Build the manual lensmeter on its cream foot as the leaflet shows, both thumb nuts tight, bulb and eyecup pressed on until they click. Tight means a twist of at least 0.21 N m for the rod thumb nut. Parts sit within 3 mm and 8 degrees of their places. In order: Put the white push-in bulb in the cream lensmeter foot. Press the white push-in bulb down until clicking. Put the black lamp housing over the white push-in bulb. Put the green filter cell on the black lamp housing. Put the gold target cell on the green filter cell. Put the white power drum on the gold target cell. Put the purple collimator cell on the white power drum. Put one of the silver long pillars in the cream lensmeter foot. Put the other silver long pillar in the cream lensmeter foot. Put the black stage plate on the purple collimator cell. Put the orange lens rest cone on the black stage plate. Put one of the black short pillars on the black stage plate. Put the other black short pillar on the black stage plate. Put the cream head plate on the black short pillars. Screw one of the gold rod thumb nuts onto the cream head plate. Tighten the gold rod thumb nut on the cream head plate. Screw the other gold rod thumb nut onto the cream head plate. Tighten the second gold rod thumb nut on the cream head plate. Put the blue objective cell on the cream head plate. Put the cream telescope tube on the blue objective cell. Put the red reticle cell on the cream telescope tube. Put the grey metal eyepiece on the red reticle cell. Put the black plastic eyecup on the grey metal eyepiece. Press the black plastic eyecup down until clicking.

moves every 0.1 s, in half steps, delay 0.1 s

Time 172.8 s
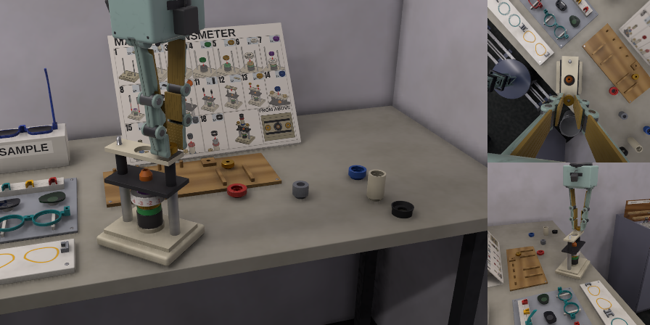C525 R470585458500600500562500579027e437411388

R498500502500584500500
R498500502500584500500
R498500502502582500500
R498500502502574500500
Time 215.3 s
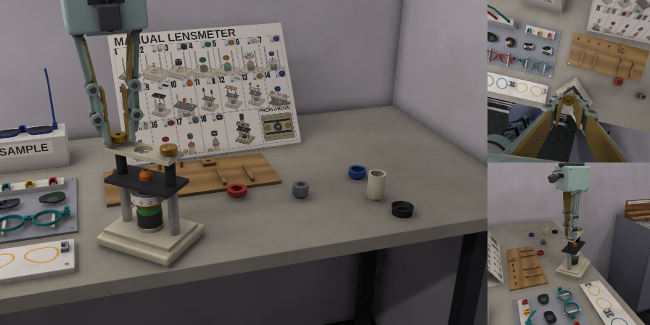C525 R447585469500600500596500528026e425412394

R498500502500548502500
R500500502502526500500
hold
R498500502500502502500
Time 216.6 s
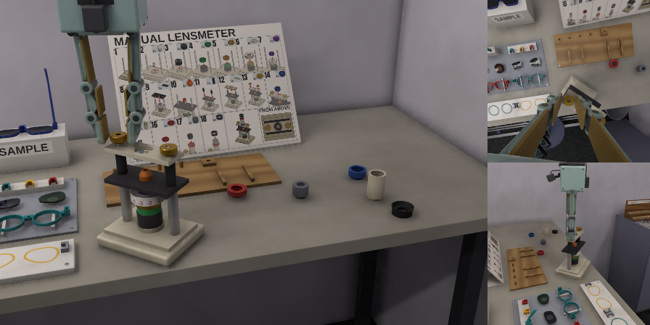C525 R447585469500600500600500498038e425412394

hold
R500500500500484500500
R500500502500464500500
R500500502500442500500
R500500500500426500500
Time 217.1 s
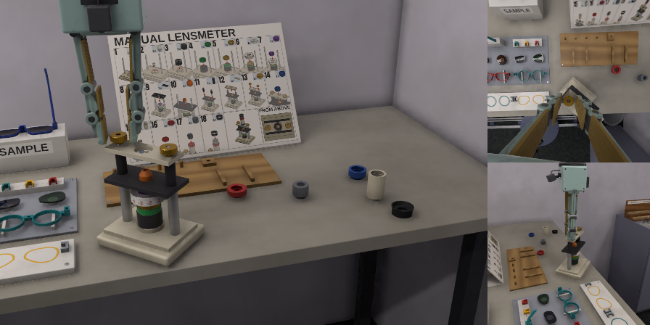C525 R447585469500600500599500515037e425412394

R500500500500418500500
R500500500500418500500
R500500500500418500500
R500500500500416500500
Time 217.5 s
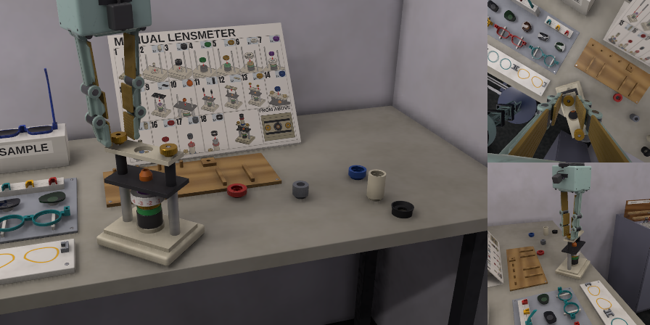C525 R447585469500600500574500568037e425412394

R500498500500416500500
R500500500500418500500
R500500500500418500500
R500500500500418500500
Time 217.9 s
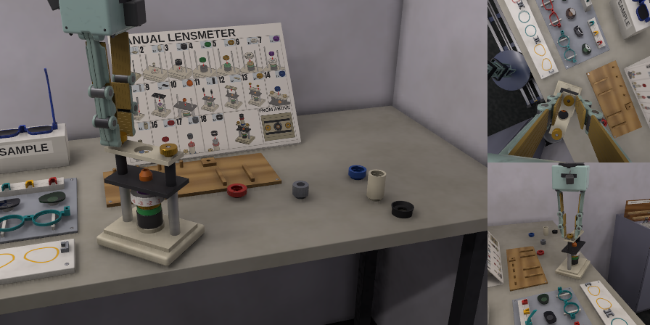C525 R447584469500600500521500598037e425412394

R500500500500416500500
R500500500500416500500
R500500500500418500500
R500500500500418500500
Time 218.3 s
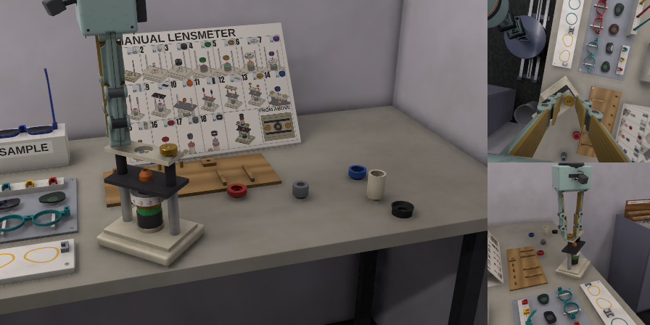C525 R447585469500600500461500592037e425412394

R500500500502418500500
R500500500502418500500
R500500500500418500500
R500500500500416500500
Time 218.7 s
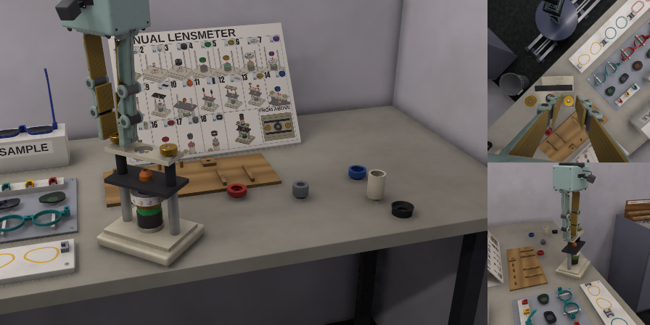C525 R447584469500600501416499554037e425412394

R500500500500416500500
R500500500500418500500
R500500500500418500500
R500500500500416500500
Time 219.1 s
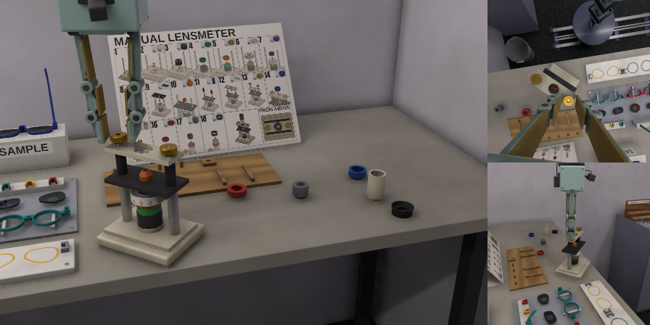C525 R447585469499600500400499495037e425412394

R500500500500418500500
R500500500500418500500
R500500500500418500500
R500500500502416500500
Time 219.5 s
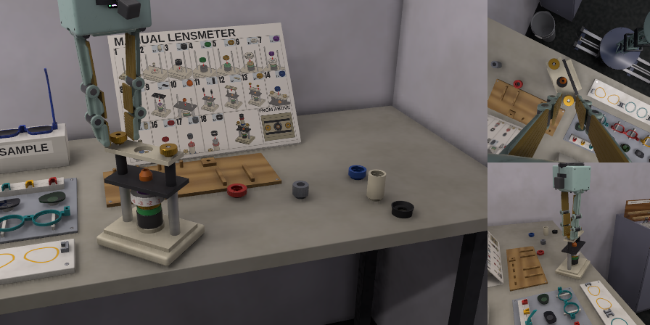C525 R447585469499600500421499439037e425412394

R500500500502416500500
R500500500500418500500
R500500500500418500500
R500500500500418500500
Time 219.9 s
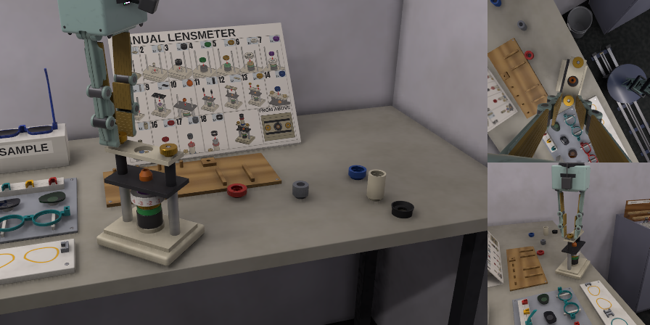C525 R447584469499600500470500405037e425412394

R500500500500418500500
R500500500500416500500
R500500500500416500500
R500500500502418500500
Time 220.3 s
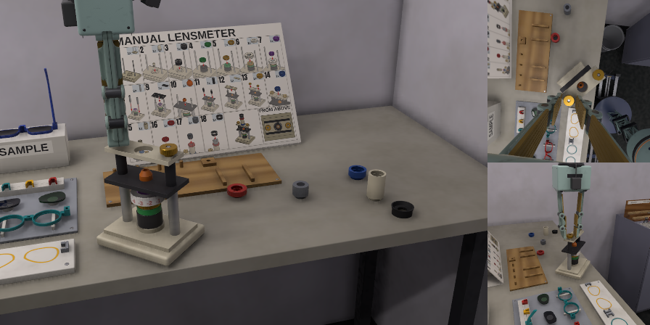C525 R447585469499600500531500405037e425412394

R500500500502420500500
R500500500500432500500
R500500500500450500500
R500500500500474500500
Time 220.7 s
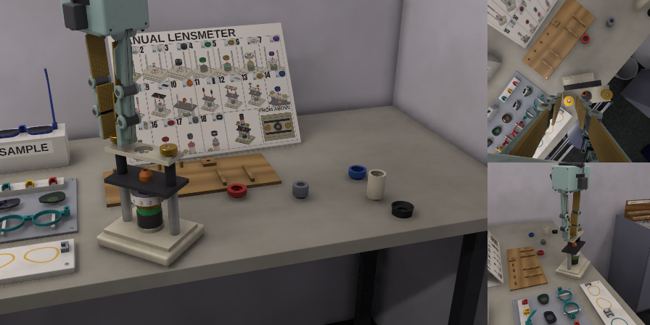C525 R447585469500600500575500434037e425412394

hold
hold
hold
R500500500500500500463
hold
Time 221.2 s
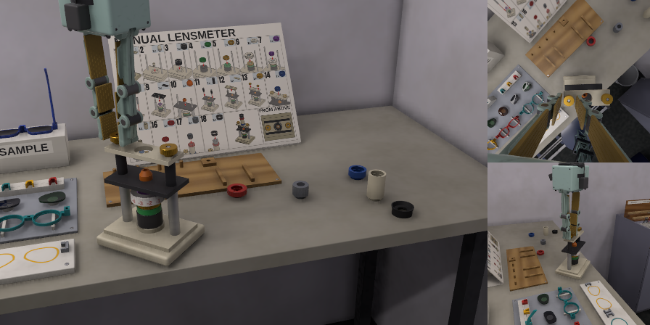C525 R447585469500600500580500440038e425412394

hold
hold
hold
hold
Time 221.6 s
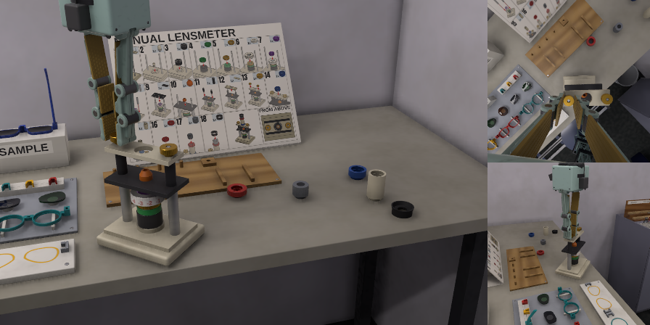C525 R447585469500600500580500440026e425412394

hold
hold
R500500500500516500500
R500500500500536500500
R500500500500558500500
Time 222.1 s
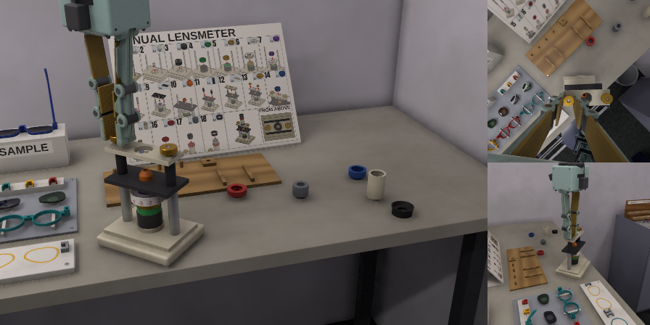C525 R447585469500600500577500436026e425412394

R500500500500574500500
R500500500500582500500
R500500500500582500500
R500500500500582500500
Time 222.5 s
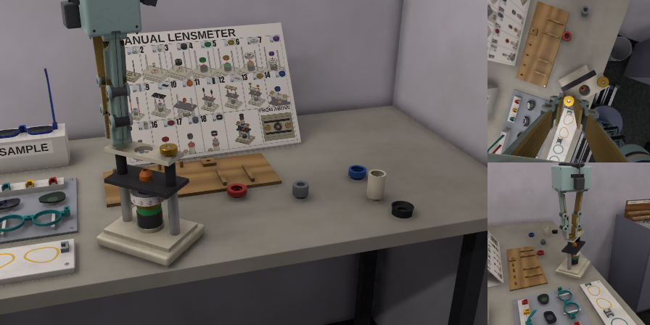C525 R447585469500600500537500407026e425412394

R500500500500582500500
R500500500500584500500
R500500500500584500500
R500500500500582500500
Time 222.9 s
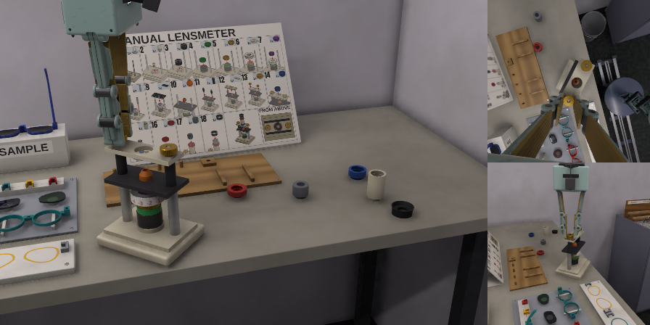C525 R447585469500600500477500403026e425412394

R500500500498582500500
R500500500498584500500
R500500500500584500500
R500500500500582502500
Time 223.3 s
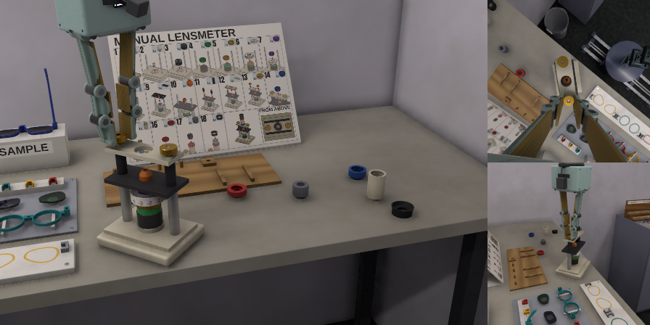C525 R447585469500600500426500433026e425412394

R500500500500582502500
R500500500500582500500
R500500500500584500500
R500500500500584502500
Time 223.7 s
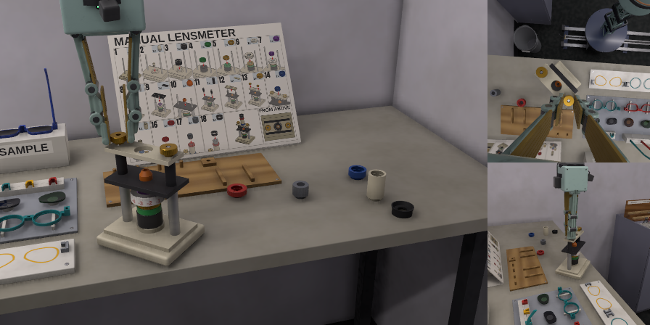C525 R447585469500600500401500488026e425412394

R500500500500582500500
R500500500500582500500
R500500500500584502500
R500500500500584500500
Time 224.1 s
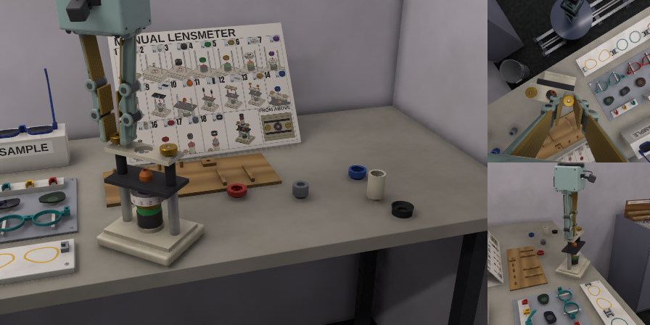C525 R447585469500600500412500547026e425412394

R500500500500582500500
R498500500500582502500
R500500500500584500500
R500500500500584500500
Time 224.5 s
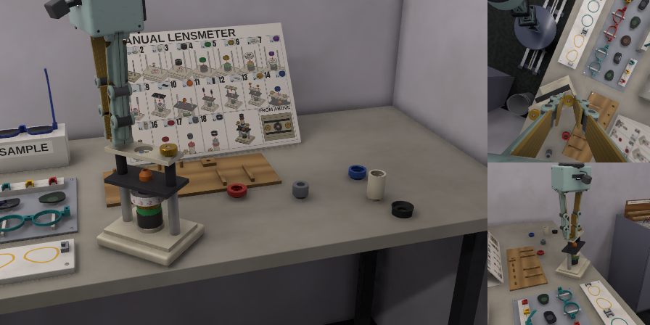C525 R447585469500600500455500589026e425412394

R500500500500582500500
R498498500500582500500
R498498500500582500500
R500498500500582500500
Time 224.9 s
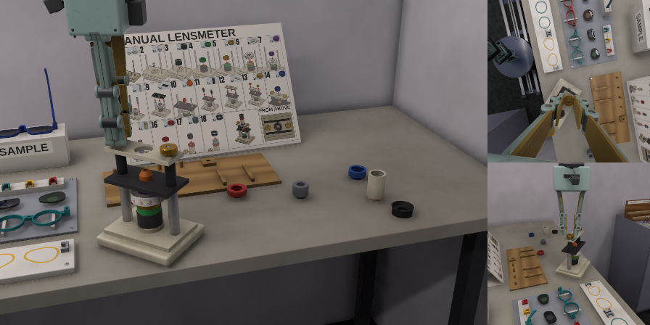C525 R447585469500600500514500599026e425412394

R500498500500584500500
R500498500500584500500
R498498500500582500500
R498498500500582500500
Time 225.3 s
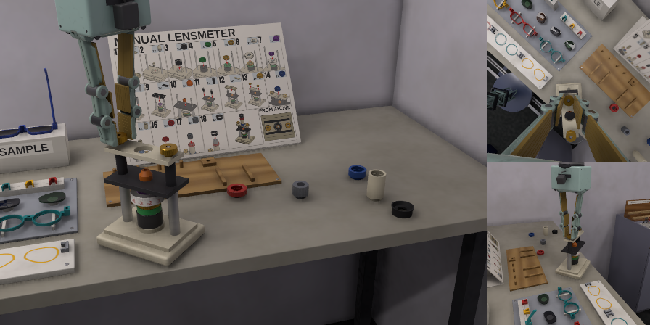C525 R447585469500600500568500573026e425412394

R498498500500584500500
R500498500500582500500
R500498500500568500500
R500498500500548500500
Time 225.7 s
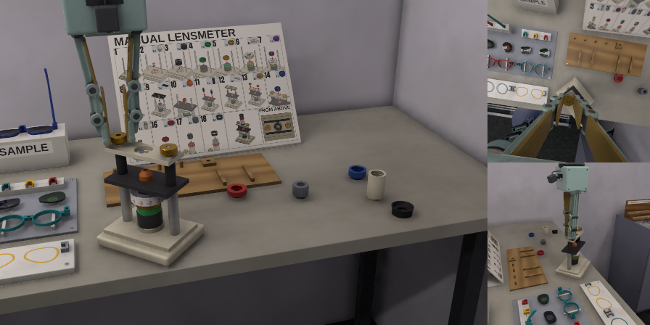C525 R447585469500600500598500521026e425412394

R498498500500526500500
hold
hold
R500498500500500500511
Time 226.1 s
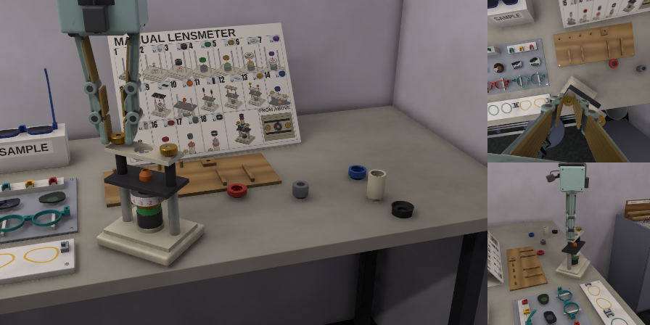C525 R447585469500600500600500498026e425412394

hold
hold
hold
hold
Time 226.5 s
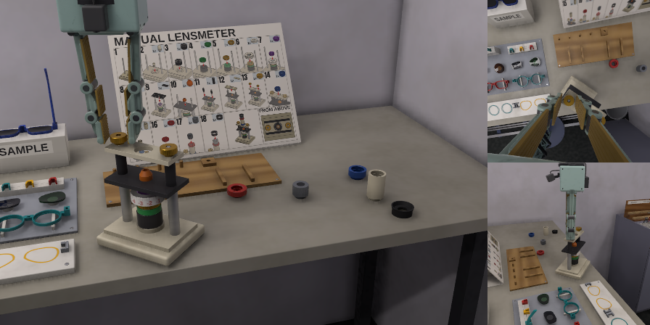C525 R447585469500600500600500498037e425412394

hold
R500500500500484500500
R500500500500464500500
R500500500500442500500
R500500500500426500500
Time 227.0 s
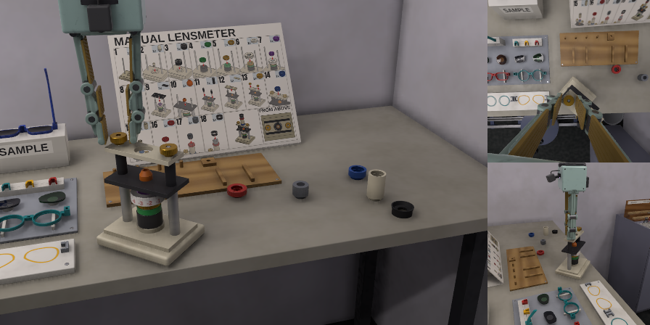C525 R447585469500600500599500515037e425412394

R500500500500418500500
R500500500500418500500
R500500500500418500500
R500500500500418500500
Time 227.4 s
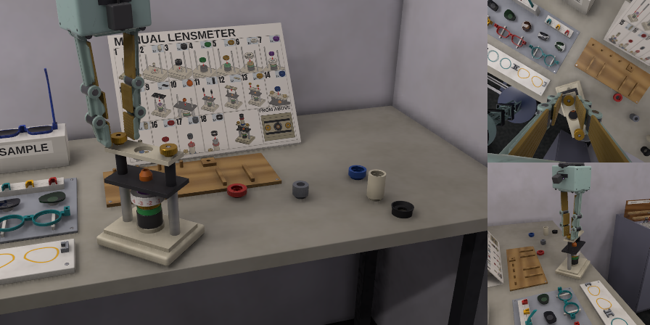C525 R447585469500600500574500568037e425412394

R500500500500416500500
R500500500500416500500
R500500500500418500500
R500500500500418500500
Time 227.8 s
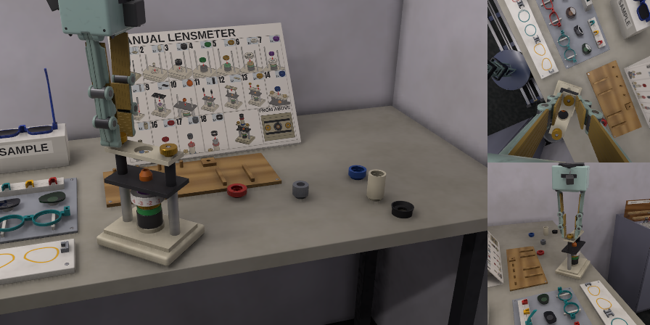C525 R447585469500600500521500598037e425412394

R500500500500418500500
R500500500500418500500
R500500500500418500500
R500500500500416500500
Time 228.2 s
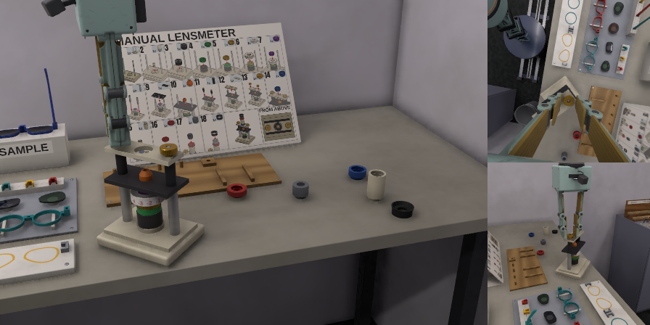C525 R447585469500600500462500592037e425412394

R500500500500416500500
R500500500500418500500
R500500500500418500500
R500500500500418500500
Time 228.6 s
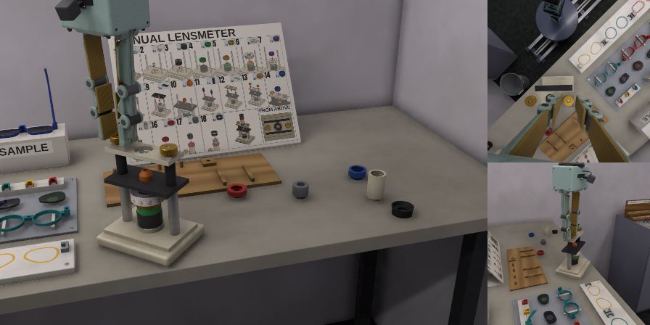C525 R447585469500600500416500554037e425412394

R500500500500418500500
R500500500500418500500
R500500500500416500500
R500500500500416500500
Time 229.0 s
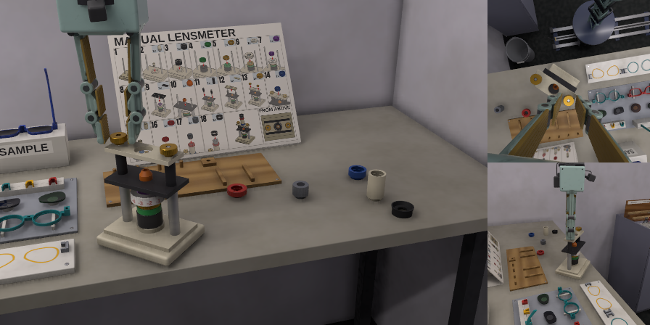C525 R447585469500600500400500496037e425412394

R500500500500418500500
R500500500500418500500
R500500500500418500500
R500500500500418500500
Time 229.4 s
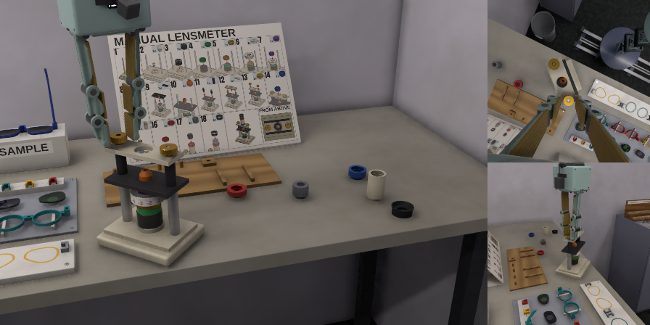C525 R447585469500600500421500439037e425412394

R500500500500418500500
R500500500500418500500
R500500500500416500500
R500500500502416500500
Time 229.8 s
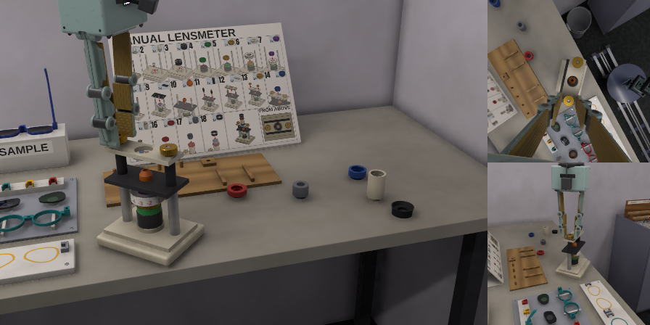C525 R447585469500600500470500405037e425412394

R500500500502418500500
R500500500500418500500
R500500500500418500500
R500500500500418500500
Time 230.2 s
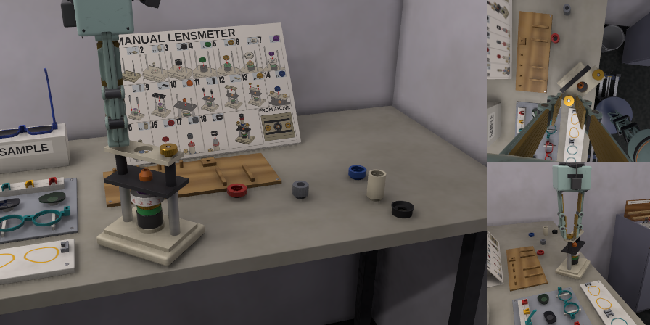C525 R447585469500600500530500405037e425412394

R500500498500420500500
R500500500500434500500
R500500500500450500500
R500500500500472500500
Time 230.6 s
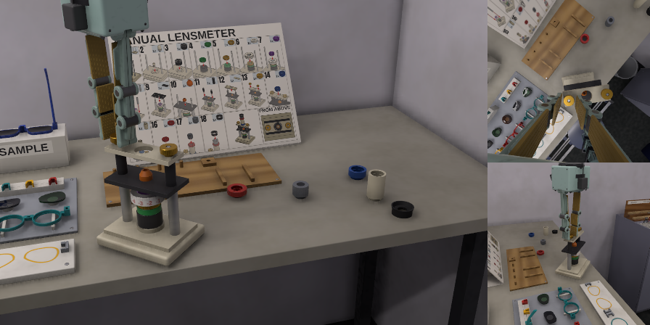C525 R447585469500600500574500433037e425412394

hold
hold
hold
R500500500500502500463
hold
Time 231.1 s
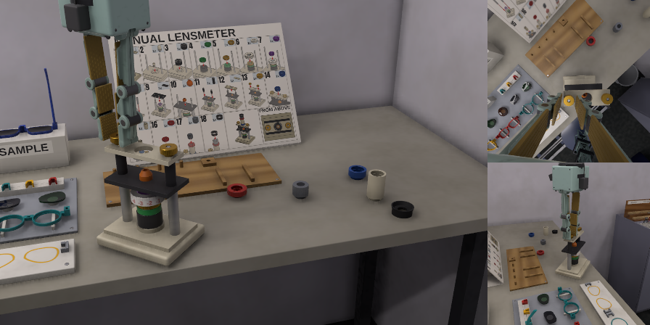C525 R447585469500600500579500439037e425412394

R500500500500500500500
hold
hold
hold
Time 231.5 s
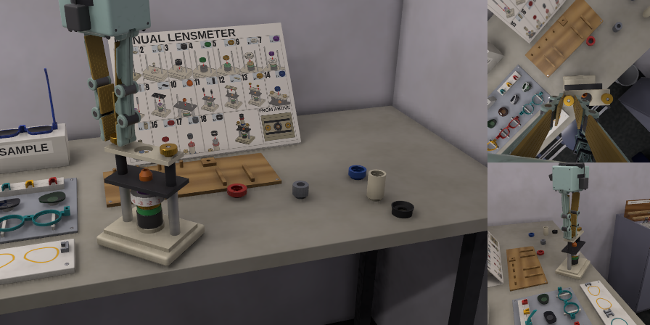C525 R447585469500600500579500439027e425412394

hold
hold
R500500500500516500500
R500500500500536500500
R500500500500558500500
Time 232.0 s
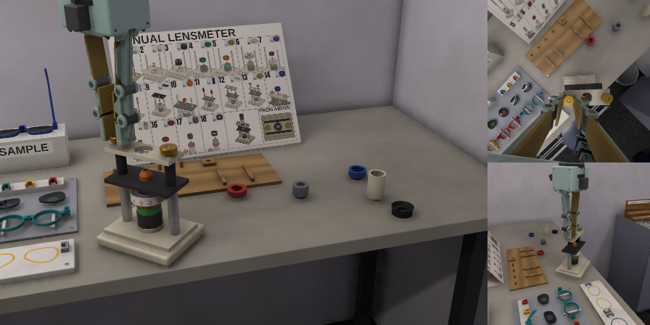C525 R447585469500600500577500436026e425412394

R500500500500574500500
R500500500500582500500
R500500500500582500500
R500500500500582500500
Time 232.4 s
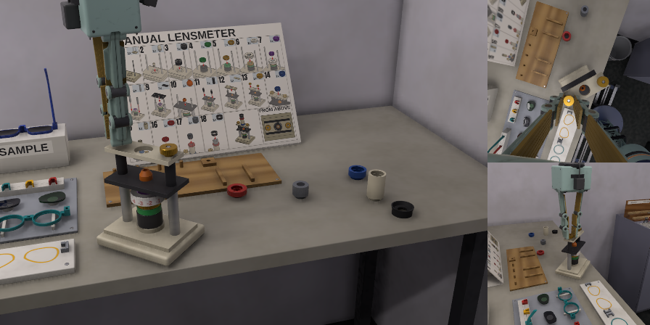C525 R447585469500600500536500407026e425412394

R500500500500582500500
R500500500500582500500
R500500500498582500500
R500500500498584500500
